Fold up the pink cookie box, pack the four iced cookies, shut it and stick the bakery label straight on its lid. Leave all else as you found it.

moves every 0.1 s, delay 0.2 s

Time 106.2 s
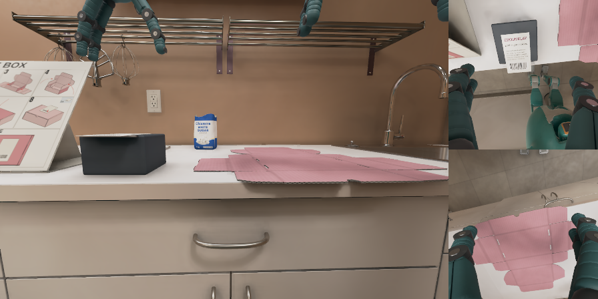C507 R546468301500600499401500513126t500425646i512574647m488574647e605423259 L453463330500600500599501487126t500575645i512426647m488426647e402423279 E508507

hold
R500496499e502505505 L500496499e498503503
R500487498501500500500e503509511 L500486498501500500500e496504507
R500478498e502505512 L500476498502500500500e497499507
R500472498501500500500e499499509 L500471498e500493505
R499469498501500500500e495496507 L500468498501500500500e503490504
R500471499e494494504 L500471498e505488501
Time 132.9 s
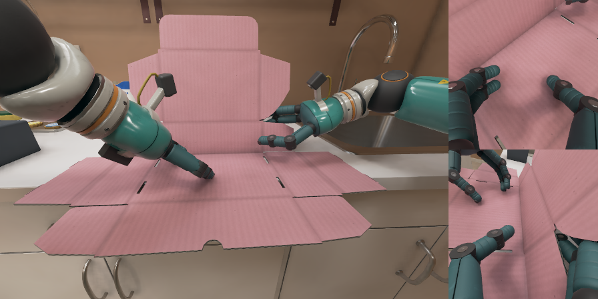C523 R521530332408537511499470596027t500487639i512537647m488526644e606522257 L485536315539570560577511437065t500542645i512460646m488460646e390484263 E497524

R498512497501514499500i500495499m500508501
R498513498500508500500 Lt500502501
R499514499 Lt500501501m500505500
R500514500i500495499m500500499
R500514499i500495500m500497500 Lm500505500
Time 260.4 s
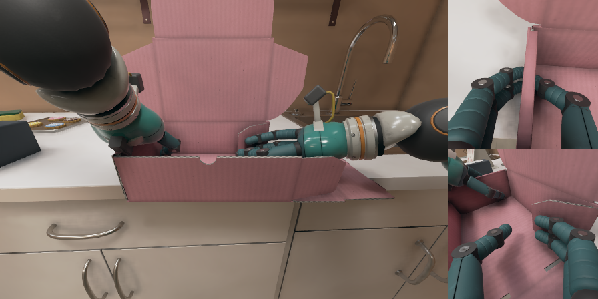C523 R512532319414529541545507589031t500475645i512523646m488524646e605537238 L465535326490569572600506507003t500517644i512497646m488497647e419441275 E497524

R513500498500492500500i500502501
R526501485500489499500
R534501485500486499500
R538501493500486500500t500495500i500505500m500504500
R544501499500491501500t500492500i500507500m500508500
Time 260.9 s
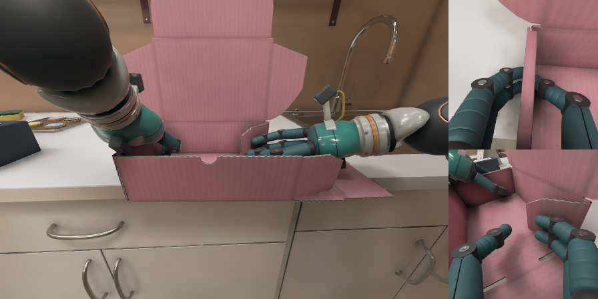C523 R519532317409530530533507594032t500475645i512525647m488524646e611532237 L465535326490569572600506507003t500517644i512497646m488497647e419441275 E497524

R550503500
R553504498499499500500t500495500
R550503493
R536502478503500499500t500499500
R521502461507500498500
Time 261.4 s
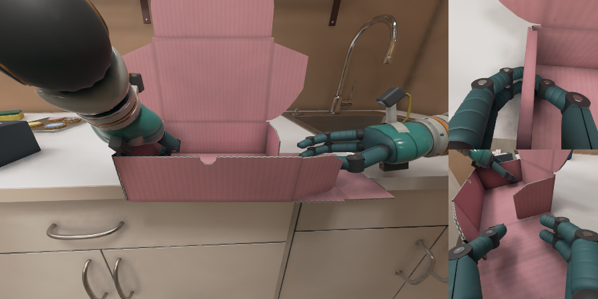C523 R545533315406529520523507597047t500467646i512531647m488531646e620528230 L465535326490569572600506507003t500517644i512497646m488497647e419441275 E497524

R509501451508500497500
R501500449508500497500
R490500452508500498500
R479501459507499499500
R465501478504499499500
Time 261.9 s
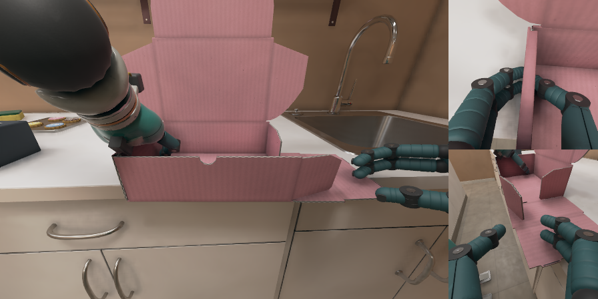C523 R553533295408530524523495597048t500467646i512532647m488532646e625527209 L465535326490569572600506507003t500517644i512497646m488497647e419441275 E497524

R456500497
R468499504
hold
R499501501
hold
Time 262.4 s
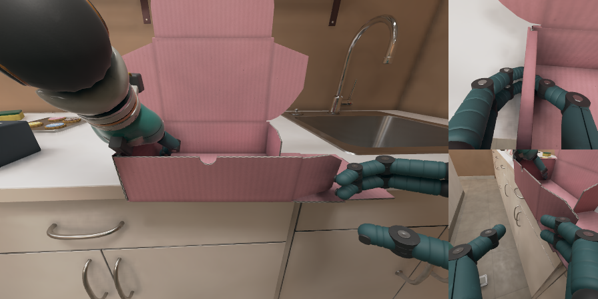C523 R537533284408530525522489597048t500467646i512532647m488532646e623531203 L465535325491569572600506507003t500517644i512497646m488497647e419441275 E497524

hold
hold
R500501502
R500502502
hold
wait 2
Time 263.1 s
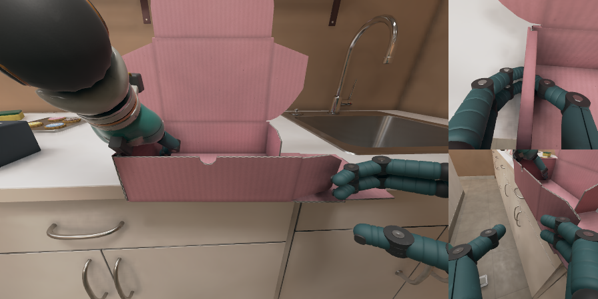C523 R537534284408530525522489597048t500467646i512532647m488532646e623531203 L465535326490569572600506507003t500517644i512497646m488497647e419441275 E497524

R496500515
R491500528
R484500532
R479500528
R474500523
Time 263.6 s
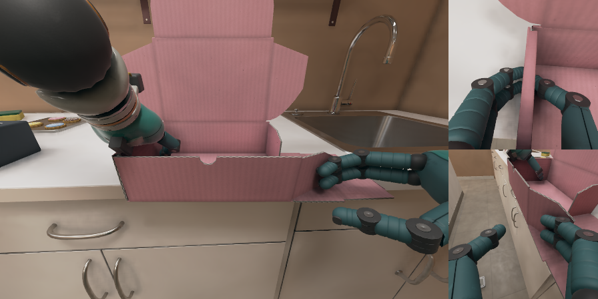C523 R534534293408530525522489597048t500467646i512531647m488532646e620532213 L465535325490569572600506507003t500517644i512497646m488497647e419441275 E497524

R470500518i500503500
R468500509e483510518
R469500501e484510512
R479500499500500501500i500501500e491506506
R492501500
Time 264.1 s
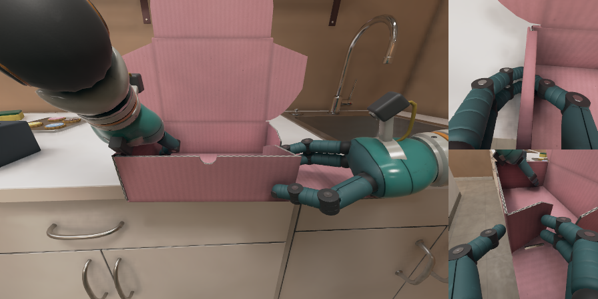C523 R518533299408530525522489597049t500467646i512533646m488532646e613537225 L465535325490569572600506507003t500517644i512497646m488497647e419441275 E497524

R499501501500500500500
Rt500504500i500501500m500496500
Rt500512500m500488500
Rt500512500i500500501
Rt500503498i500495499m500499499
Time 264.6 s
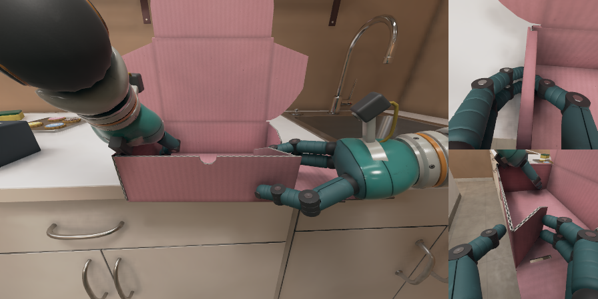C523 R516533299408529525522489597043t500471646i512534646m488528647e612537225 L465535326490569572600506507003t500517644i512497646m488497647e419441275 E497524

Rt500502498i500494499m500501499
R499501501t500508497i500488498m500495498
R499501499t500509498m500493499
R499501498t500510498m500493499
R499501498t500508498i500495499m500495499
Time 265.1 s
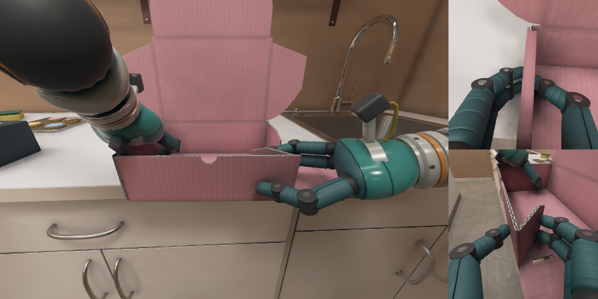C523 R516534298408529525522489597030t500477644i512526646m488522645e612537225 L465535326490569572599507508003t500517644i512497646m488497647e420441275 E497524

R500501498t500509498i500495500m500495499
R500502499t500509498i500494500m500494499
R500501499t500508498i500494499m500493499
Rt500509497i500493498m500492498
R500501501t500509497i500492498m500492498
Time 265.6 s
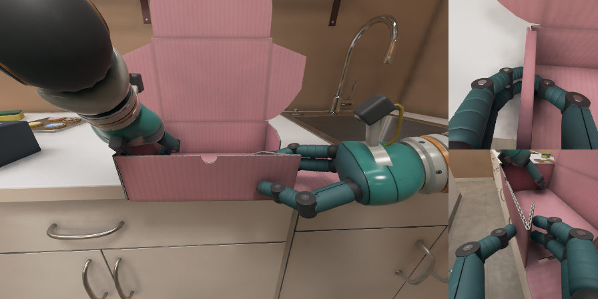C523 R516534297408529525522489597016t500484643i512519645m488516645e612537224 L465535326490569572599507508003t500517644i512497646m488497647e420441275 E497524

Rt500510497i500493499m500493498
Rt500506499i500497500m500497500
Rt500502500i500500501m500499500
Rt500501500
R502500502t500501500
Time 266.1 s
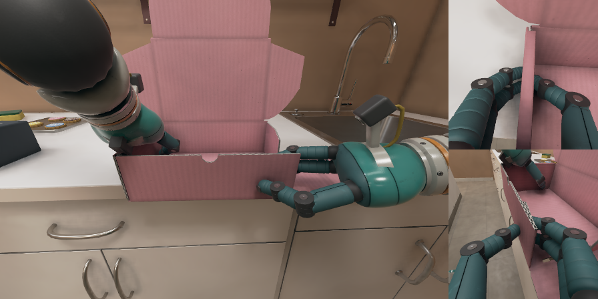C523 R516534296408529525522488597007t500488644i512512644m488511644e612537224 L465535326489569572599507508003t500517644i512496646m488497647e420441275 E497524

R504500502t500500499i500500499m500500499
R510501503t500499499i500502499m500502500
R517501503t500498499i500503500m500503500
R521501503t500498499i500504500m500505500
R522501504t500494500i500508501m500508501
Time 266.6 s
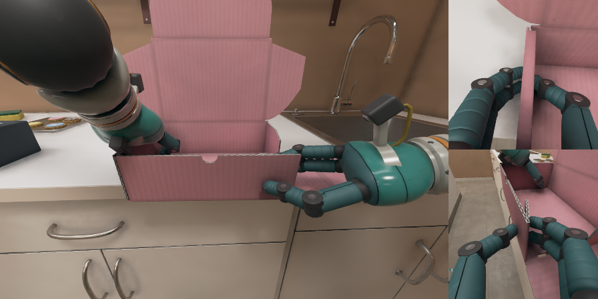C523 R520534297408529525522488597013t500483644i512515644m488513644e614536222 L465535326490569572599507508003t500517644i512496646m488497647e420441275 E497524

R525501504t500492501i500510502m500508502
R528501500498501501500t500495502i500504502m500504502
R526501487491504505500t500498501i500500501m500502501
R523501475483507510500t500501500
R522504472479508512500i500499500m500501500
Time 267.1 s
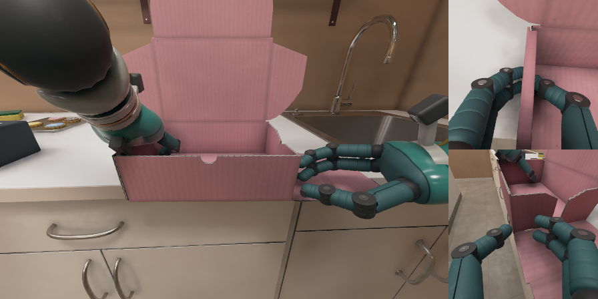C523 R533534295407528526525495597029t500476645i512523646m488521646e619533214 L465535325490569572600507507003t500517644i512497646m488497647e419441275 E497524

R523506475478509513500t500501500
R519507484478509513500
R515508492479509513500
R514510498479509513500
R514511500478509513500
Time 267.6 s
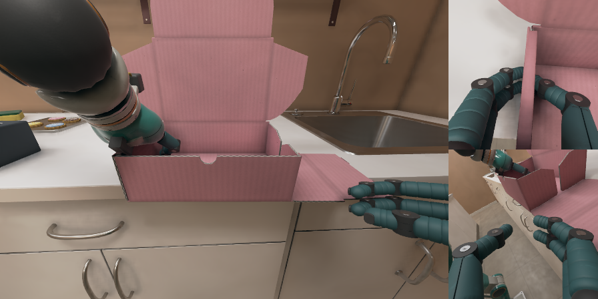C523 R544536285407518532537539585028t500477645i512522646m488522646e621532194 L465535326490569572600506507003t500517644i512497646m488497647e419441275 E497524

R515511501478509513500
R515512502479509513500
R515512502479509513500
R516512502478509513500
R516512503478509512500
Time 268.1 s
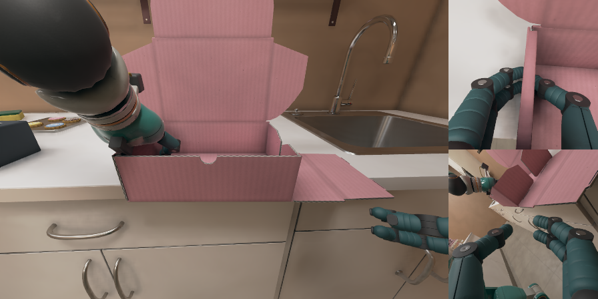C523 R553542285410511542534576555028t500477645i512522646m488522646e620531187 L465535325490569572600506507003t500517644i512497646m488497647e419441275 E497524

R515512503479509512500
R513510503479509513500
R513510503478509513500
R514512507478509513500
R516515511479509513500
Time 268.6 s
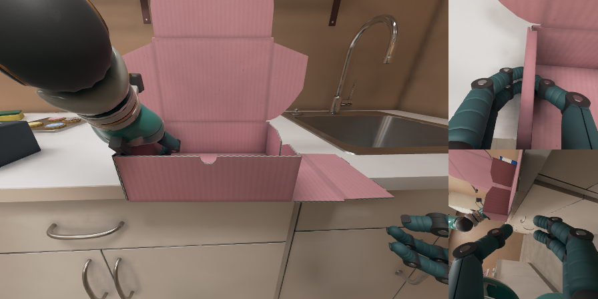C523 R561547287415509552519597514028t500477645i512522646m488522646e621529183 L465535326490569572600506507003t500517644i512497646m488497647e419441275 E497524

R515517517479509512500
R512516521480509511500
R501510521487506507500
R490504519
R484501517
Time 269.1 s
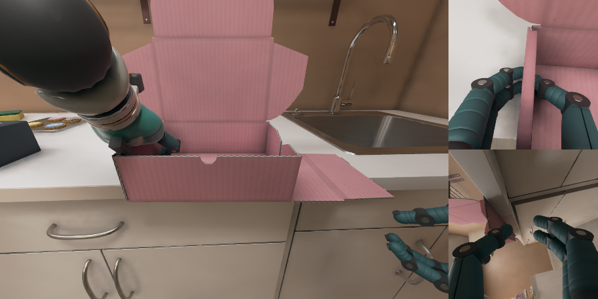C523 R567555295422513561499598478028t500477645i512522646m488522646e623528188 L465535325490569572600507507003t500517644i512497646m488497647e419441275 E497524

R484501516500500500500
R490500510
hold
hold
R500501501
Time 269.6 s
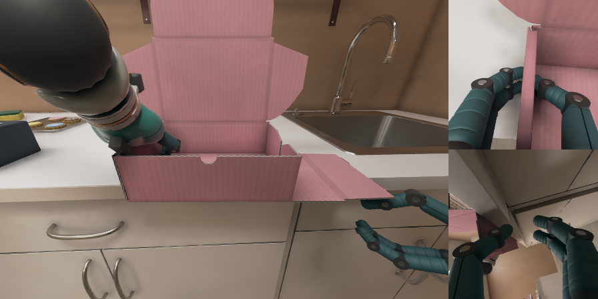C523 R561555301422513561499597478028t500477645i512522646m488522646e622530194 L465535325490569572600506507003t500517644i512497646m488497647e419441275 E497524

R500501501
R499500497500502500500
R498496492500503500500
R499483494
R501469499500500498500
R500461502499497490500e538451515
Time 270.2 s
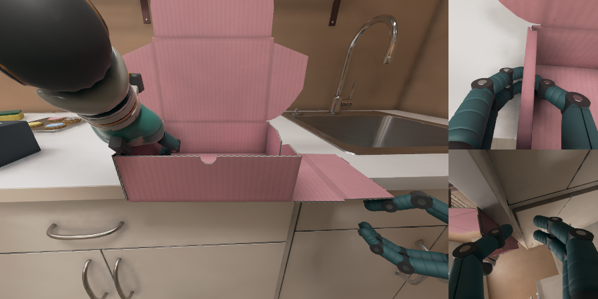C523 R561552299423513563498597478028t500477645i512522646m488522646e624528191 L465535326490569572600506507003t500517644i512497646m488497647e419441275 E497524

R498459503498494481500e548426530
R494460504499489477500e542413544
R491464506499485476500e528411550
R488468509499483476500
R487470512500483476500e501439547
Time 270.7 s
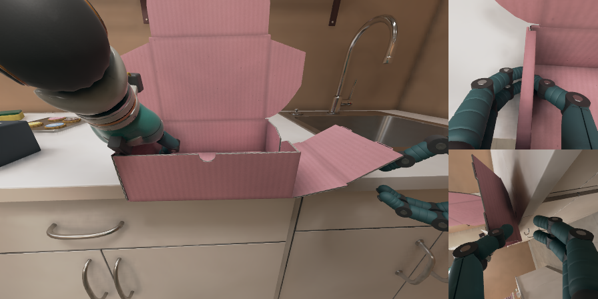C523 R560532299423539552532592479027t500477645i512522646m488522646e643491208 L465535326491569572600506507003t500517644i512496646m488497647e419441275 E497524

R486472513500483477500e496470539
R484474512500484477500e492500539
R480475513501487476500e488518545
R476475514503490475500t500499501e480525556
R471476514503494475500e471521565
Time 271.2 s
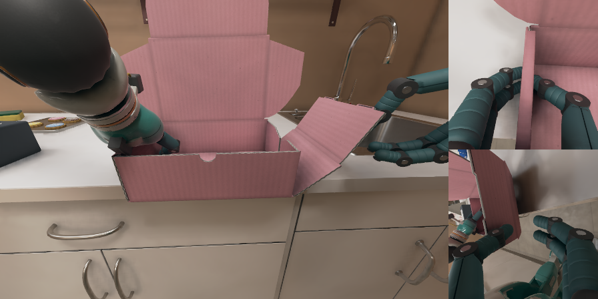C523 R552518304435570531572569495027t500477645i512522646m488522646e640479231 L465535326490569572600506507003t500517644i512496646m488497647e419442275 E497524

R468480512501498477500e464507568
R464483511500500477500t500499500e455494570
R461486510500500476500
R469489508501500482500
R485495504500500491500
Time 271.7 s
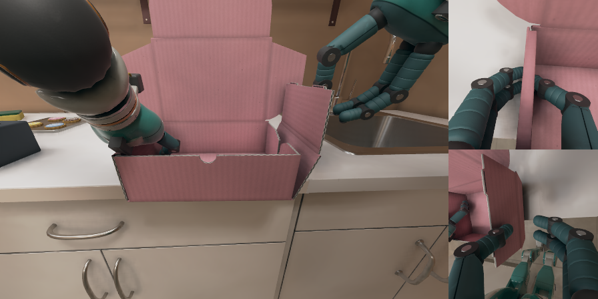C523 R536508309470590530595531501028t500477646i512522646m488522646e619481266 L465535325490569572600506507003t500517644i512497646m488497647e419441275 E497524

Rt500498500
hold
hold
hold
hold
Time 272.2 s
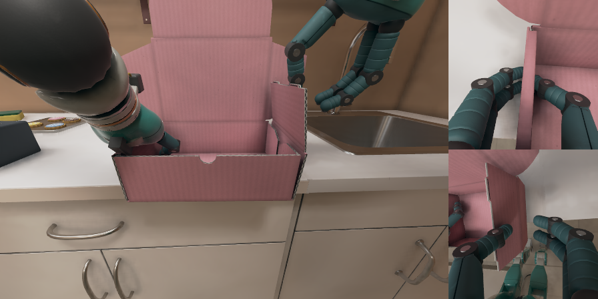C523 R533507310477593530597524501028t500476645i512522646m488522646e613478272 L465535325490569572600506507003t500517644i512497646m488497647e419441275 E497524

R498501501
hold
hold
R499501502500500498500t500498500i500502500m500502500
R494500504500500489500t500489500i500510500m500510500
R487499506500500481500t500482500i500514500m500514500e464479527
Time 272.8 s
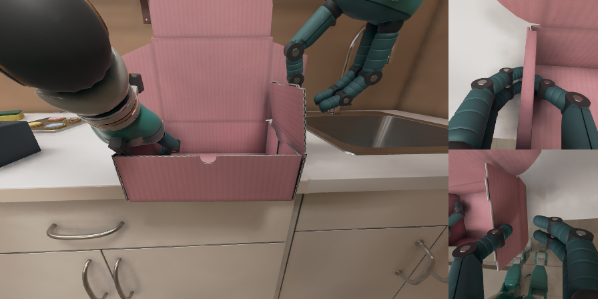C523 R532507310478593530597523501029t500476645i512522646m488522646e612478272 L465535325490569572600506507003t500517644i512497646m488497647e419441275 E497524

R481503507500500483500t500482499e463478524
R480510507500500490500t500486499e471489517
R482516508t500490500
R484522508500500499500
R488524509t500496501
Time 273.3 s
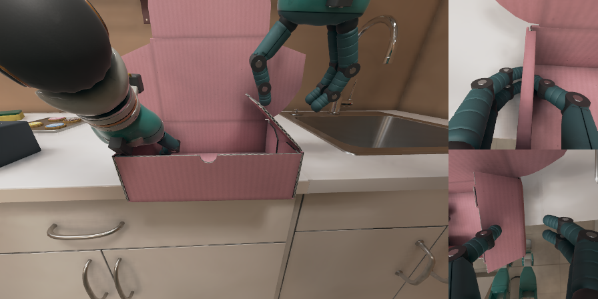C523 R525510313499595531600500502060t500459644i512535646m488536646e597472283 L465535326490569572600506507003t500517644i512496646m488497647e419441275 E497524

R492526509502500500500t500499500
R499525511510498501500t500501500
R503523513519496501500t500503500
R505520514524495501500t500504501
R504518515525494502500t500505501
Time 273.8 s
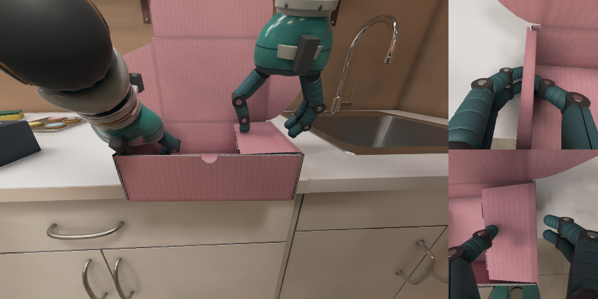C523 R522522318497590544600501505063t500456645i512536646m488536646e597479282 L465535325490569572600507508003t500517644i512497646m488497647e420441275 E497524

R503519515522494502500t500505501
R504521515517497501500t500504500i500496500m500496500
R505517512509503498500t500500499i500495500m500495500
R505511508502508496500
R503507506498510495500t500499500i500495500m500495500
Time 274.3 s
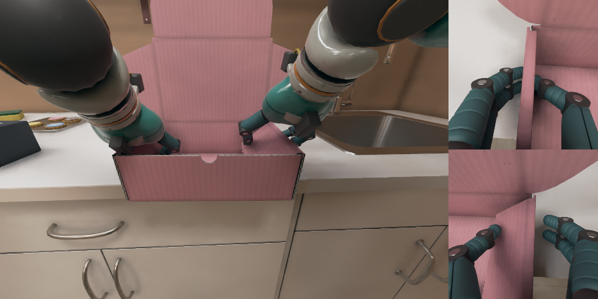C523 R524531325492570571599500511056t500460646i512533646m488533646e602488278 L465535326490569572599507508003t500517644i512497646m488497647e419441275 E497524

R501507504498509495500i500495500m500495500
R500505502499506496500i500495500m500495500
R500504501t500501500i500495500m500495500
Ri500495500m500495500
R500503502499500500500i500495500m500496500
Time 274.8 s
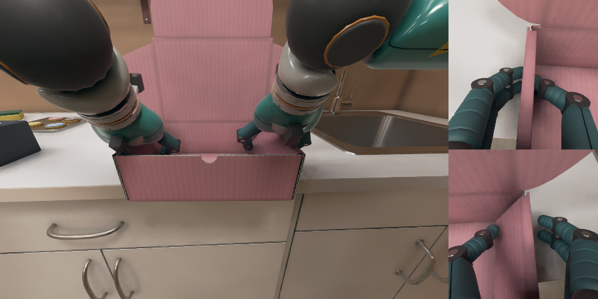C523 R525533326505571570600493499051t500458645i512526646m488526646e596490281 L465535325490569572600507508003t500517644i512497646m488497647e420441275 E497524

Ri500495500m500496500
Ri500496500m500496500
Ri500496500m500496500
Ri500496500m500496500
Ri500496500m500496500
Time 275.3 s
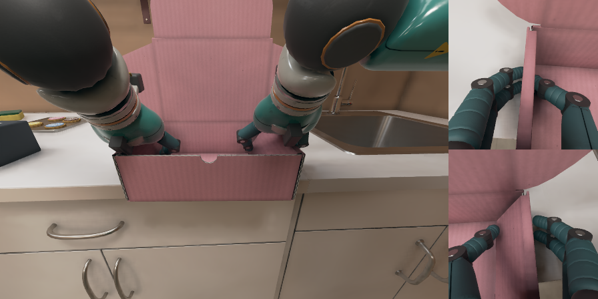C523 R525534326505572569600494499045t500458645i512520646m488520646e596490281 L465535326490569572600507508003t500517644i512497646m488497647e420441275 E497524

Ri500496500m500496500
Ri500496500m500496500
Ri500496500m500496500
Ri500495500m500496500
Ri500495500m500496500
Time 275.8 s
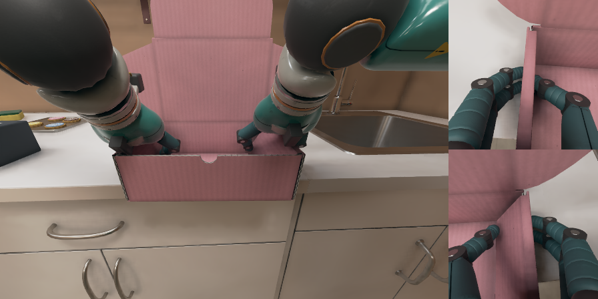C523 R525533326505572569600494499039t500458645i512514646m488515646e596490281 L465535326490569572600507508003t500517644i512497646m488497647e420441275 E497524

Ri500501500m500495500
Ri500499499m500499500
Rt500510499i500492497m500495497
Rt500520497i500485494m500488494
Rt500526495i500481492m500483492
Rt500520496i500482492m500484493
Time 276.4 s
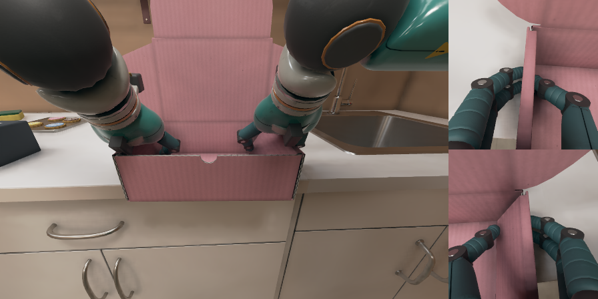C523 R525534327506572569600493499030t500464645i512511646m488510646e596490281 L465535325490569572599507508003t500517644i512497646m488497647e419441275 E497524

Rt500516495i500479491m500480492
L497512501506500501500
R497500500500499501500t500523492i500475488m500477489
R496500500499499504500t500526490i500473486m500475487
R496499501498499506500t500527490
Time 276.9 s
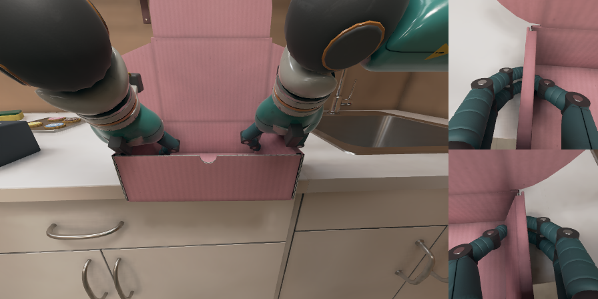C523 R526534327506572569600493498018t500471644i512506646m488506645e596490280 L465535325490569572599507508003t500517644i512496646m488497647e419441275 E497524

R495499500498498506500m500476487
R493499499499498506500t500520492i500474486m500474486
hold
Ri500475486m500474485
Rm500474484
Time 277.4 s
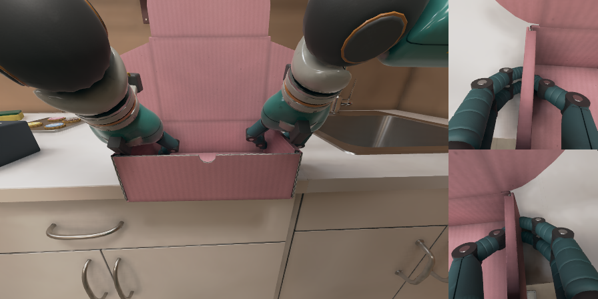C523 R527533327501573568600501498003t500480643i512500645m488501645e600490278 L465535325490569572599507508003t500517644i512496646m488497647e419441275 E497524

Rt500521490
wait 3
R491501500500497497500t500519492i500480488m500479488
R490501500500497494500t500513495i500484491m500482490
R490501500501497495500t500509497i500486493m500485493
R491502499503498497500t500506498i500487494m500487493
R492505499505498499500t500504499i500488494
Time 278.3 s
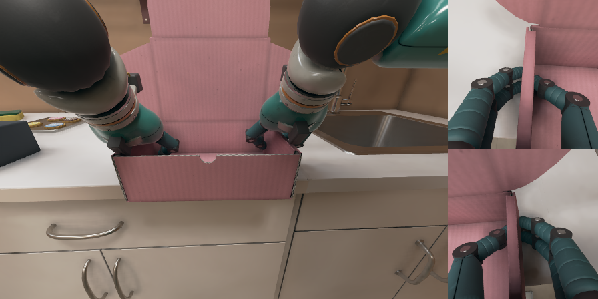C523 R527534327504573568600495499004t500480643i512501646m488501646e597490280 L465535325489569572599507508003t500516644i512496646m488497647e419441275 E497524

R492507498507498501500t500503499i500486493 L498512501
R492509498507498501500t500502499m500488494
R492511498505498501500t500504498i500489495m500491496 L498512501
R492512498504498501500t500504499
R493513498503498500500t500503499i500490495
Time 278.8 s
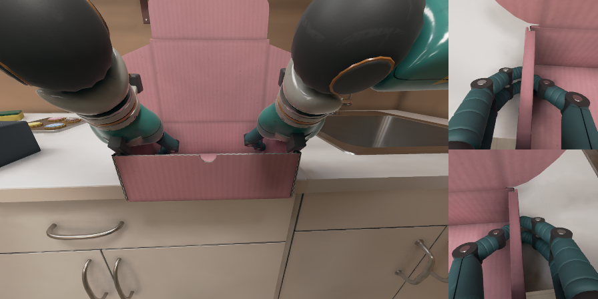C523 R526534328505564577600493499005t500479643i512502647m488501645e597492279 L465535326489569571599507508003t500516644i512496646m488496647e419441275 E497524

R493514498
Rt500502499m500491496
hold
hold
R496508500497498501500t500505499i500487494m500488495 L498508501503501499500t500475487i500522488m500525486
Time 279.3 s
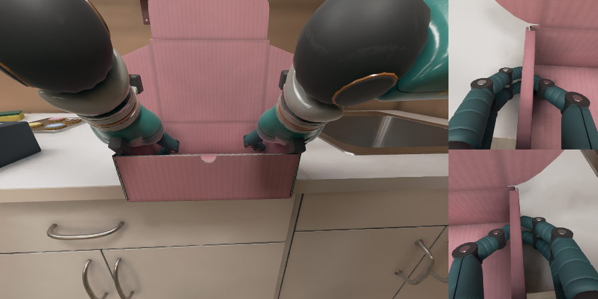C523 R526535328504564577600494500006t500480643i512503647m488503646e598492279 L465535326489569571599507508003t500516644i512496646m488496647e419442275 E497524

R496503503492497503500t500515494i500479489m500481490 L496504502500502497500t500473485i500523486m500526484
R484499514493496502500t500522489i500474484m500475485 L485502513500504497500i500524486
R470498526495495501500i500476485m500477486 L473501525499505498500i500523486m500526485
R463498532498495500500t500525487i500476485m500475486 L467501533500504499500e469507487
R463500531500496500500i500476486 L468501532501504499500e468514488
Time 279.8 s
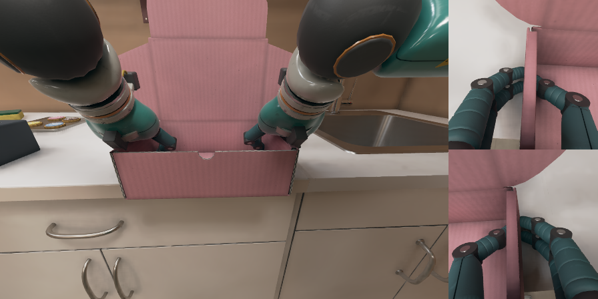C523 R523534331500573569600497504003t500480643i512501646m488501645e594489282 L460534329493572569600504506003t500516644i512496646m488497646e412440272 E497524

R465501529500497500500t500525488m500476486 L470501530e471516490
R467503527500497501500 L471502528501503499500e480512492
R468501526500496501500 L473501527501503499500e488506494
R470501524 L475501526501503499500e490507495
R472504521499497501500 L478504523e489512497
